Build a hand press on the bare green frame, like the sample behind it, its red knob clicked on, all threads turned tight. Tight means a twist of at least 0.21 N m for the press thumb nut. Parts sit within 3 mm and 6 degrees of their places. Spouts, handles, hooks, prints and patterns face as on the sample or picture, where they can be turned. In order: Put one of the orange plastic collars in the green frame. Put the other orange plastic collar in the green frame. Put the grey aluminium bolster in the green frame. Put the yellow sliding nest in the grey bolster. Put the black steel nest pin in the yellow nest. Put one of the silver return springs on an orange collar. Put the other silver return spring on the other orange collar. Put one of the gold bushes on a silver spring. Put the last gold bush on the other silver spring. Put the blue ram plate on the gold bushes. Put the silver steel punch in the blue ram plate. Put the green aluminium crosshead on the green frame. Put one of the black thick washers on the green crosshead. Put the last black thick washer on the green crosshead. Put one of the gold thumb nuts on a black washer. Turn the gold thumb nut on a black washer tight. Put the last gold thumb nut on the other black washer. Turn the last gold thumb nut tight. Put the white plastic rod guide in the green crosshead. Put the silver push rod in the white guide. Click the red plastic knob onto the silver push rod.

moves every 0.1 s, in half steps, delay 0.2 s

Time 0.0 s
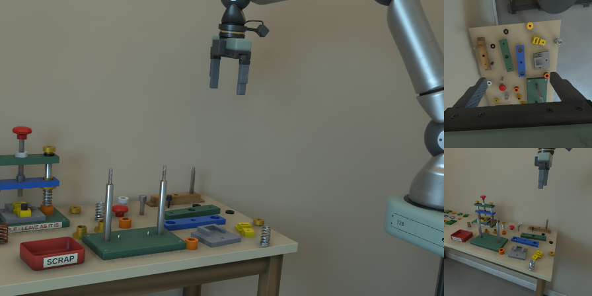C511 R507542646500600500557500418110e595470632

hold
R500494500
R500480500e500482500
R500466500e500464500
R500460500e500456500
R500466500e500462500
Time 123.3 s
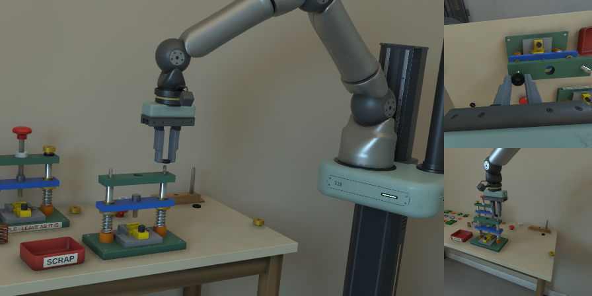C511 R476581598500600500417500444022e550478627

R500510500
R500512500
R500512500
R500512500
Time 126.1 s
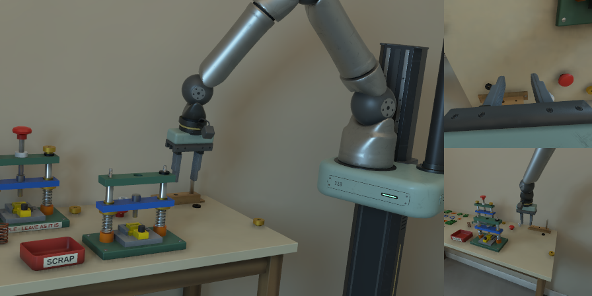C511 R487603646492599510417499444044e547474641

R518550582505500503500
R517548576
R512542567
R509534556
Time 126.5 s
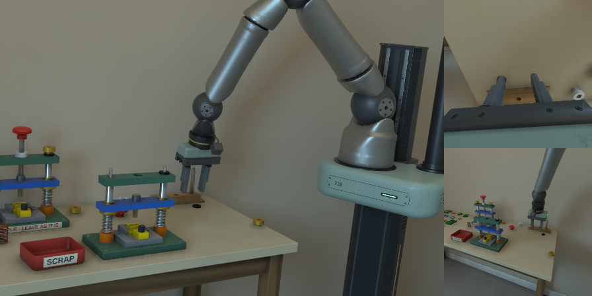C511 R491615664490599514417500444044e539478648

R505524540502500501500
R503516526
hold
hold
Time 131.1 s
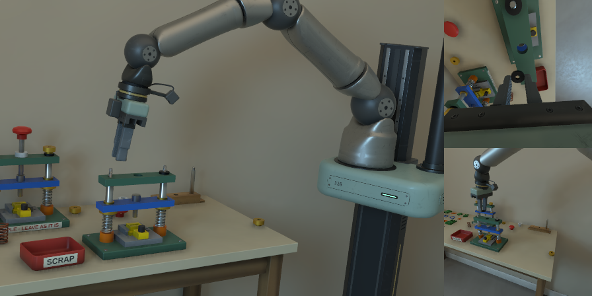C511 R451578584485599492549500413022e532494634

R492504488500494500500
hold
R500500500
hold
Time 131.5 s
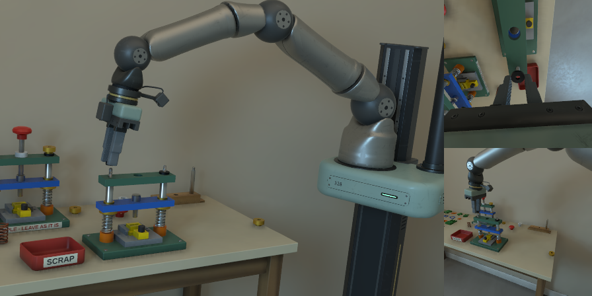C511 R448579579486599490556500417022e530498633

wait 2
R500502500
R500508500
R502512499
R502512499
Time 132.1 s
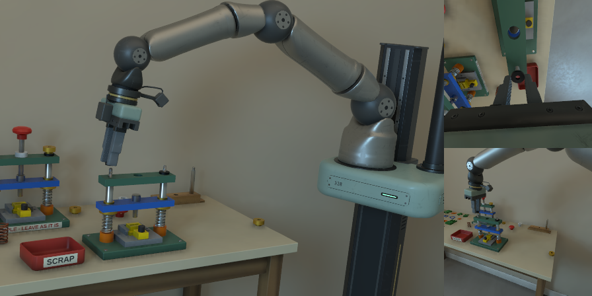C511 R448580579486599490556500417022e529498633

R500510500
R500510500
R500512500
R501512502
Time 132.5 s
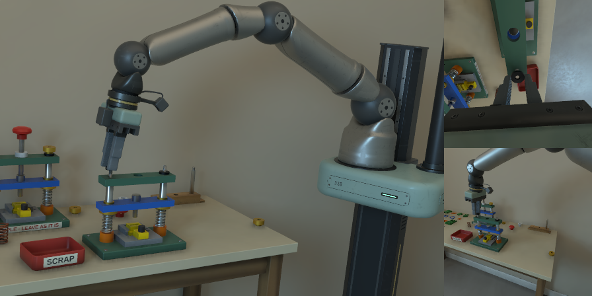C511 R448582579486599490556500417022e529499632

R501512502
R500510500
R500510500
R500508500
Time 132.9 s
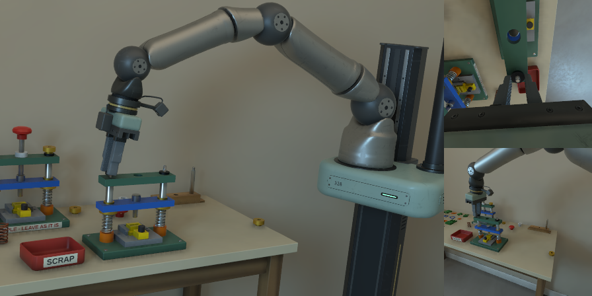C511 R448585579486599490556500417022e529499632

hold
R500502500
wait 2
R500502500500500500527
hold
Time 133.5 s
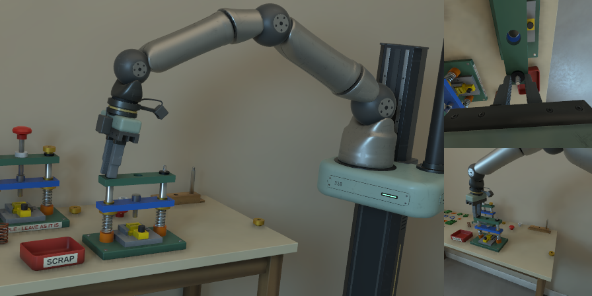C511 R448586579486599490556500417022e529500632

hold
hold
R499490502500502500500
R498474507500506500500
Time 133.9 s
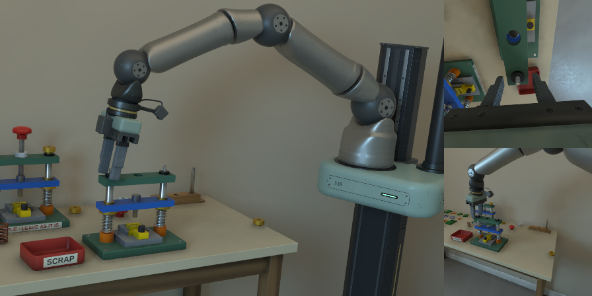C511 R448586579486599490556500417049e529500632

R491462519500512500500
R482458534500518500500
R471468554500524500500
R462486573500528500500
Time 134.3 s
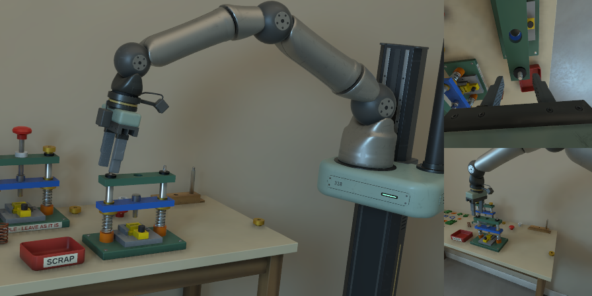C511 R447580582485599491550500414049e530497634

R455504585500530500500
R452516590500528500500
R453526587500526500500
R457536584500526500500e473526536
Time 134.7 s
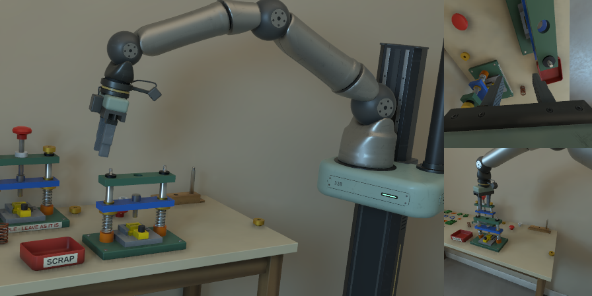C511 R438578599484599495531500405049e526498640

R460546579500524500500
R460556575500522500500
R464566566501520502500
R466572559501518502500
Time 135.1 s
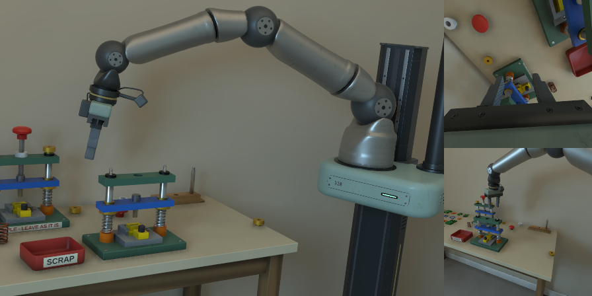C511 R429587617483599498513500401049e520505647

R471578554500516500500
R474584549500514500500
R479580539501512502500
R484570531501510502500
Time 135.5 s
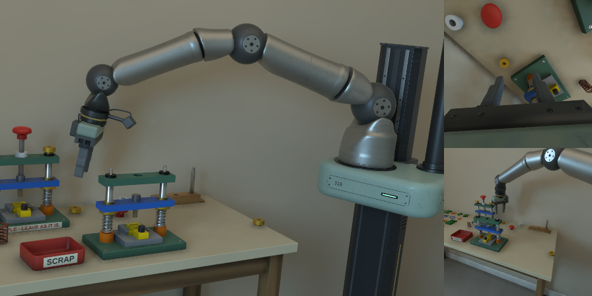C511 R422603630483599500499500400049e514518651

R487554522500506500500
R492540515500504500500
R496522507
R499508502
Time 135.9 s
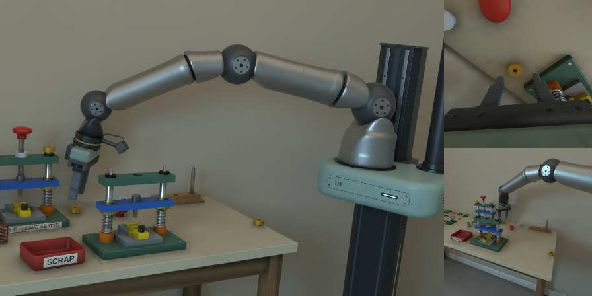C511 R419617636483599501493500400049e512528652

hold
hold
hold
R499512498
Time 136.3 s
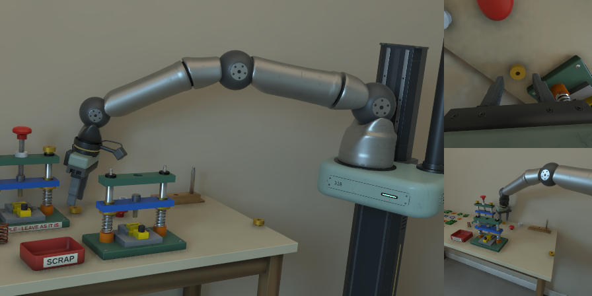C511 R418619636483598501492500400049e511529652

R498524499500502500500
R498528501
R500522500
R502512499
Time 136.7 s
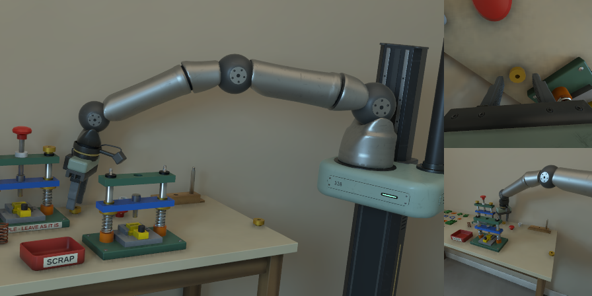C511 R418623636483598501491500400049e511533652

R499504498
hold
hold
hold
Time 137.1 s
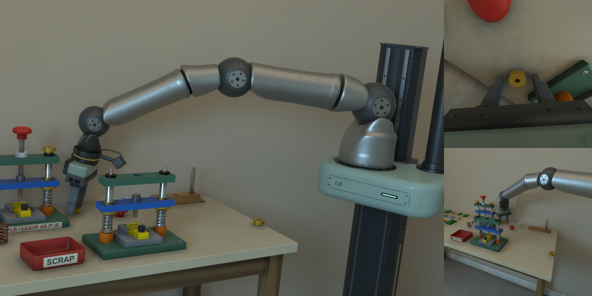C511 R418625636483598501491500400049e511534652

R500500500500500500460
R500500500500500500460
R500500500500500500468
hold
hold
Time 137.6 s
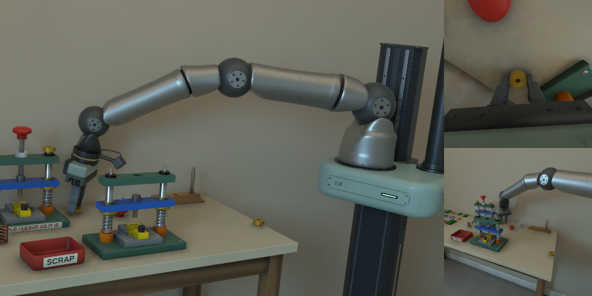C511 R418625636483598501491500400029e511534652

hold
R505484495
R511466487
R523444469500498500500
R535436453500496500500
R540428441500496500500
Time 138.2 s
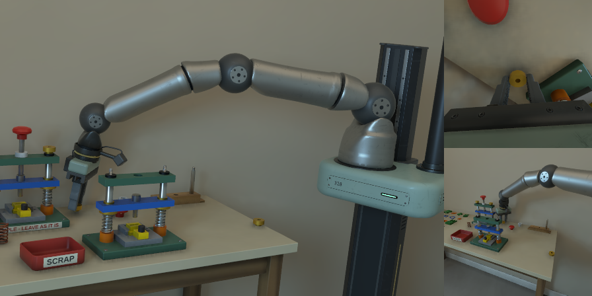C511 R420620634482598501492500400029e513526650

R543428438
R543428438499496498500
R541428437
R538430434500496500500
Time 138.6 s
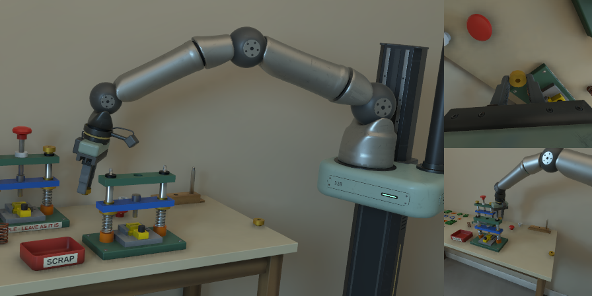C511 R429605621482598501494500400029e519509644

R539434429500494500500
R538436427500494500500
R533438425500494500500
R530444419499492498500
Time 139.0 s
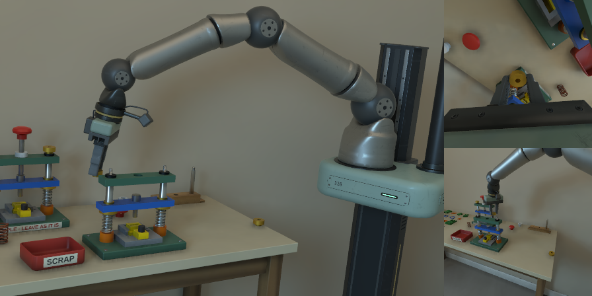C511 R437589606482598500498499400029e527498637

R527452416500490500500
R527468424500492500500
R528482434500494500500
R523498456500496500500
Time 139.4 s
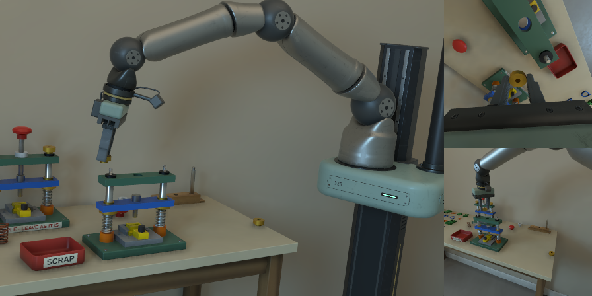C511 R444578589482598499505500400029e532497630

R518508474
R509506489500498500500
hold
R500500500
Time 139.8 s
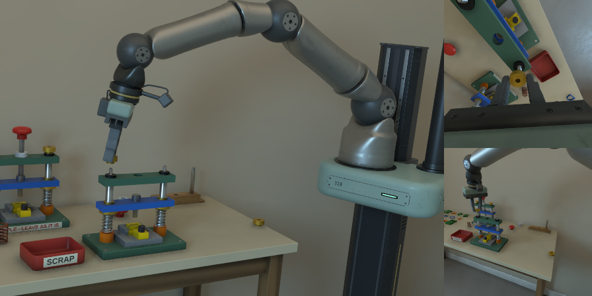C511 R449578580482598499507500400029e533497627

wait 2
R500502500
R500508500
R500512500
R500512500
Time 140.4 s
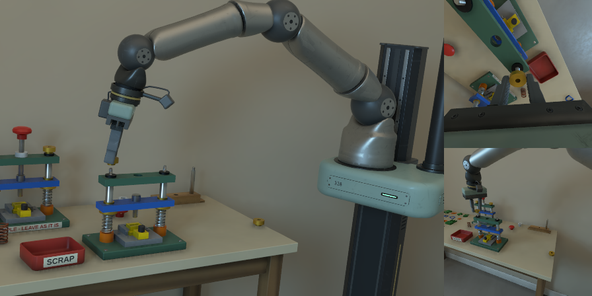C511 R449578580482598499508500400029e533497627

R500510500499502498500
R500510500
R500512500500500500500
R500510500
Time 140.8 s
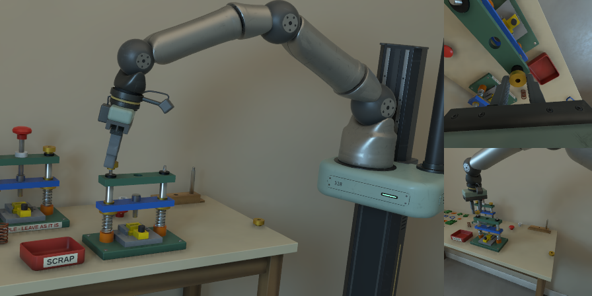C511 R449581580483598498507500400029e533498627

R500506500
hold
hold
R500500500
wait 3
R500500500500500500510
hold
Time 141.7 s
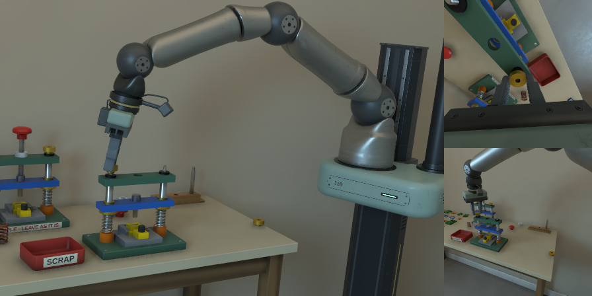C511 R449582580483598498507500400029e533498626

hold
hold
R500500500499500498500
R502502499500500492500
R502504499501500487500
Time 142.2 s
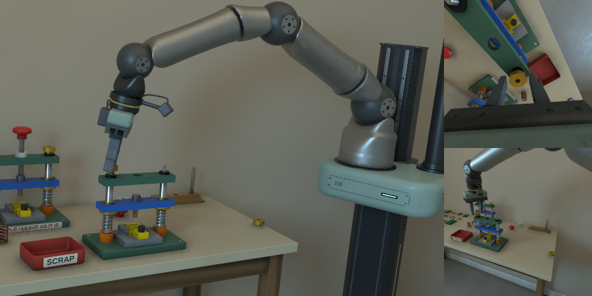C511 R449582580483599498507499400039e532499627

R502504499502500483500
R504502499503500481500
R502502501502500483500
R502502501499500490500
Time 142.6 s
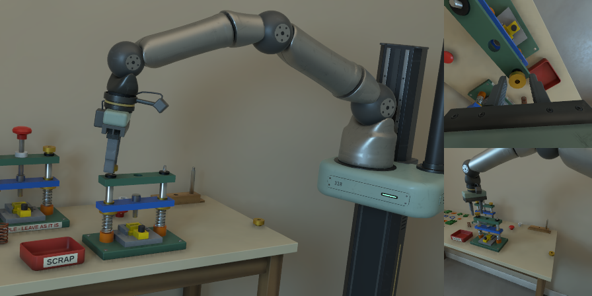C511 R449583580495600500507500400039e528507626

hold
hold
hold
hold
R500500500502500499461
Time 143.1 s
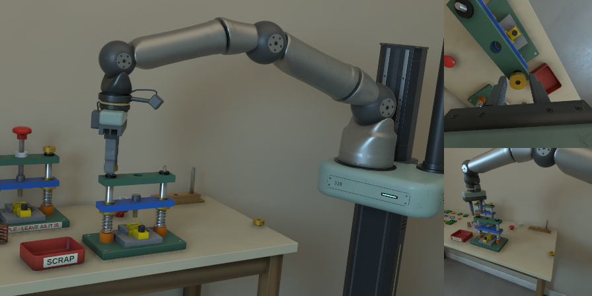C511 R450583580500600499507499400039e526510626

hold
hold
hold
R499500498500512500500
R499500498500544500500
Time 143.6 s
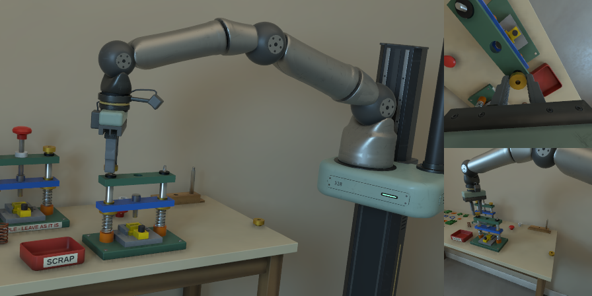C511 R449583580500600500507500400029e526511626

R499502498500574500500
R499502498500594500500
R499502498500604500500
R499502498500610500500
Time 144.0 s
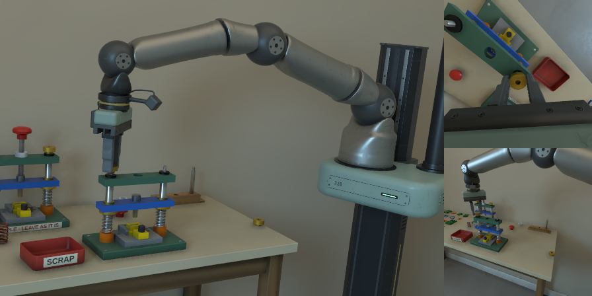C511 R449583580500600500468500405029e527511624

R499502498498610501500
R499502498500608500500
R499502498500608500500
R499502498500608500500
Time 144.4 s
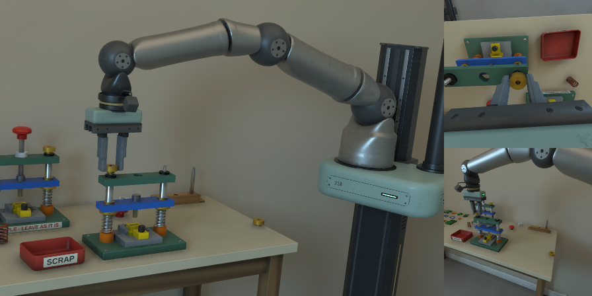C511 R450583580500600500409500458029e529511622

R499502498500604500500
R499502498501594502500
R499502498501572502500
R498502499500538500500
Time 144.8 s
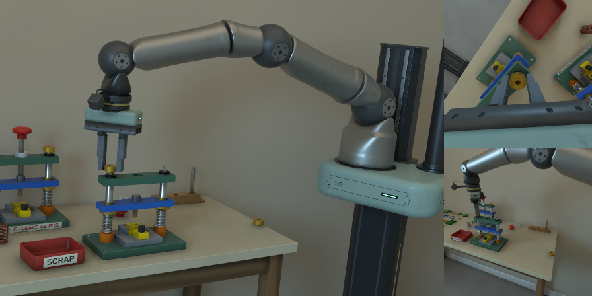C511 R450583580500600500406500535029e530511620

hold
hold
R500500500500500500500
hold
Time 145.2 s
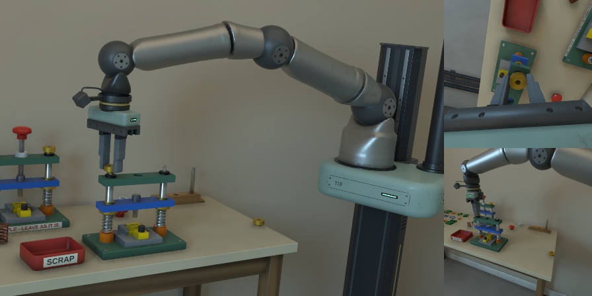C511 R450583580500600500418500557029e530512619

hold
hold
R500502500500494500510
R498502499500466500500
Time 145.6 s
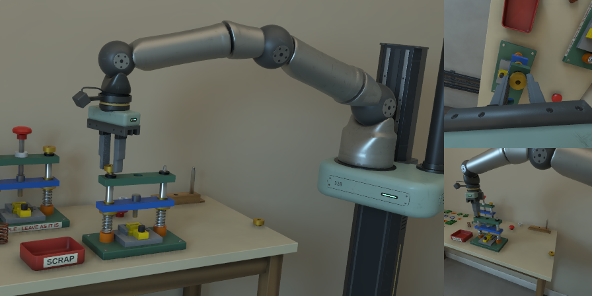C511 R450583580500600500418500557029e530512619

R498502499500436500500
R500500500498414501500
R500500500498404501500
R500500500500400500500
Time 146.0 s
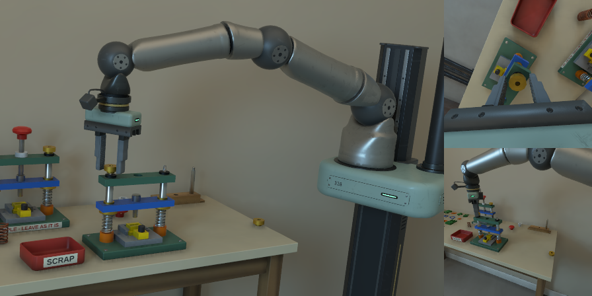C511 R449583580500600500402500518039e529511620

R500502500500398500500
R500498500500398500500
R501500502500398500500
R500502500500398500500
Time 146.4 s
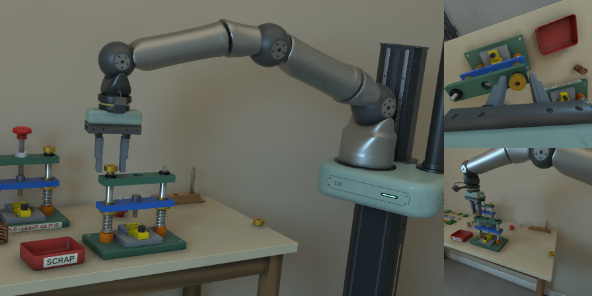C511 R449583580500600500416500445039e528511623

R500500500500398500500
R500500500500398500500
R500500500500398500500
R500500500500398500500
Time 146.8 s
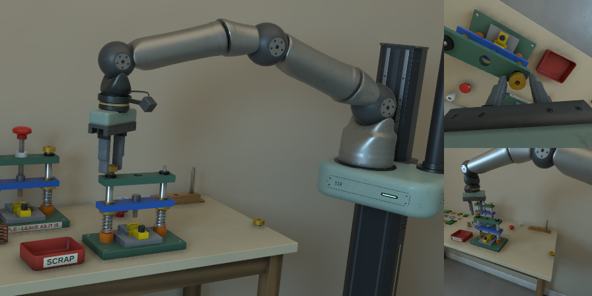C511 R449583580500600500479500402039e527511625

R501500502500398500500
R500500500500398500500
R500500500500398500500
R500500500500398500500
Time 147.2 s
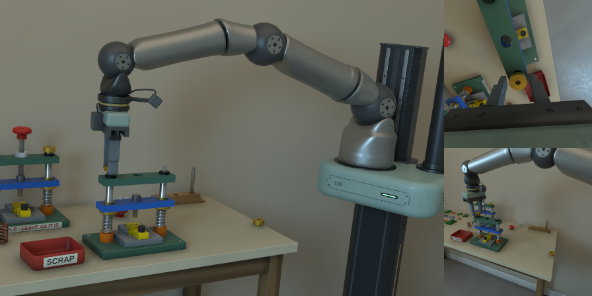C511 R449583580500600500553499415039e526511627

R500500500500398500500
R500500500500398500500
R500500500500398500500
R500500500500398500500
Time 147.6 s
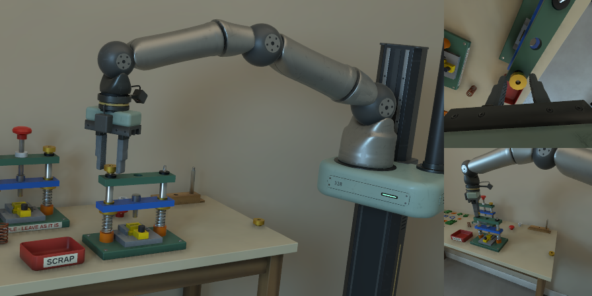C511 R449583580501600500597499477039e524512629

R500500500500398500500
R500500500500398500500
R500500500500400500500
R500500500500398500500
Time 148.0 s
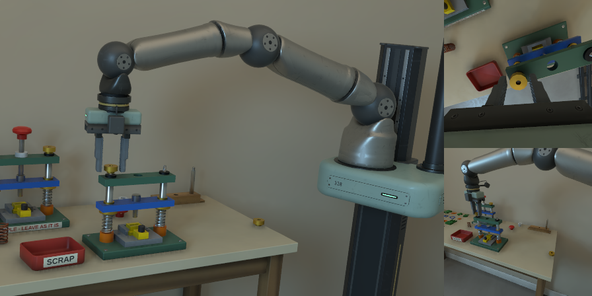C511 R449583580500600500586499552039e523512631

R500500500500398500500
R500500500500398500500
R500502500500400500500
R500502500500410500500
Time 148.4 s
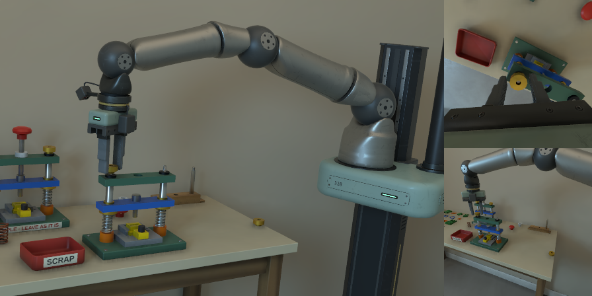C511 R449583580500600501525499597039e522513632

R500500500500424500500
R500500500500454500500
R500500500
hold
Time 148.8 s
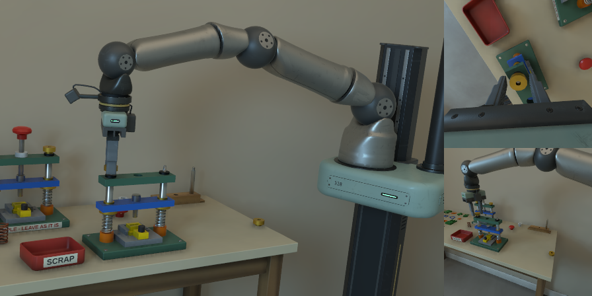C511 R449583580500600501471499596039e521513634

hold
R500500500500532500461
R500500500500566500500
R500500500500588500500e502500499
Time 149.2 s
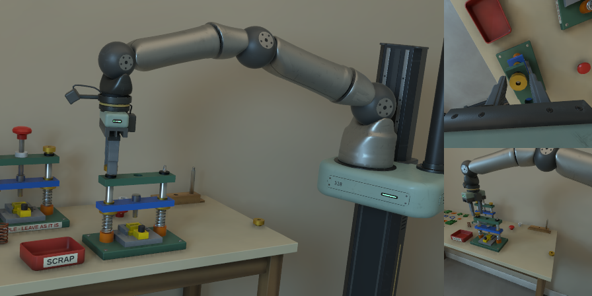C511 R449583580500600501480499598028e521513633

R500500500500598500500
R500500500500602500500
R499500498500602500500
R499500498500602500500
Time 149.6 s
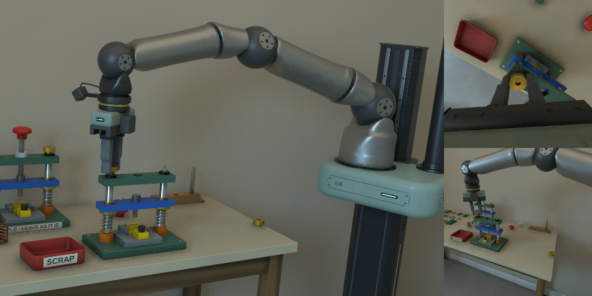C511 R449583580500600501549499587028e522513632

R499500498500602500500
R499500498500604500500
R499500498501604502500
R499500498501602502500
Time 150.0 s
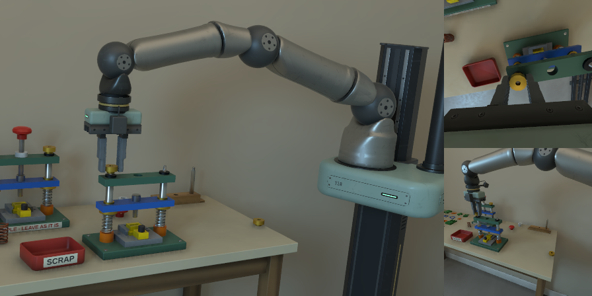C511 R450583580501600500596499528028e523513630

R499500498500602500500
R499500498500602500500
R499500498500602500500
R499500498500602500500
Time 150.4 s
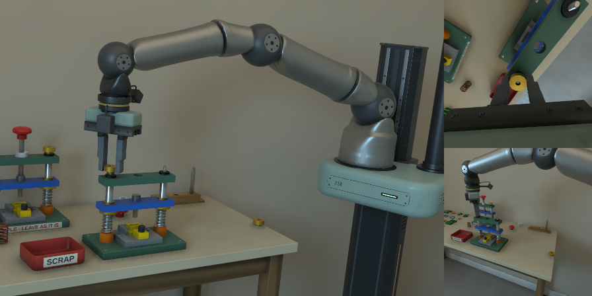C511 R450583580501600500588499453028e525511628

R499500498500602500500
R498500499500604500500
R498500499500604500500
R498500499500602500500
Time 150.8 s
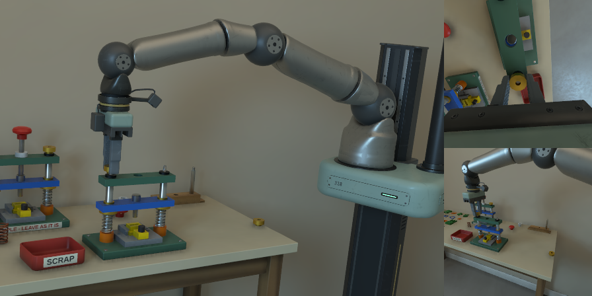C511 R450584580501600500530499404028e526511626

R498500499501602502500
R498500499501602502500
R498500499500602500500
R498500499500604500500
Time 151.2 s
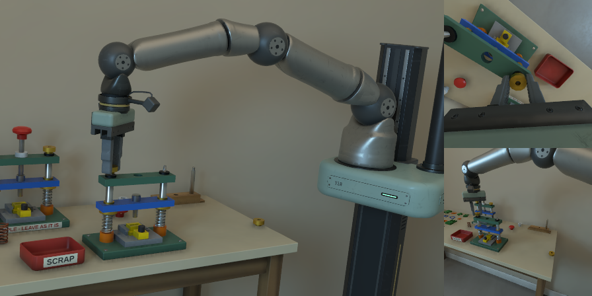C511 R450584580500600499454500411028e528511624

R498500501500602500500
R498500501500592500500
R498500501502576499500
R498498501502544499500
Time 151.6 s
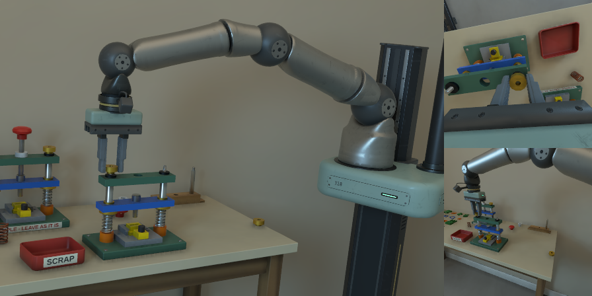C511 R450584580500600499406500466028e529511621

R498498501500516500500
hold
hold
R498498501500466500511
